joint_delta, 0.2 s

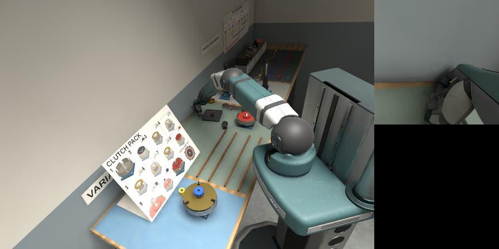R joints 80 76 54 11 7, 214 -743 -4, 8 -4 -100, 9 -100 4, 8, tips 18 30 107, 18 62 108, 6 44 68. Torso joints 667. Base. Camera 400 466 809, -7 -81 -59, -97 18 -13

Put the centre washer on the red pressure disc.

R500495505501500492t500504498i501493496m500500498 B500500500
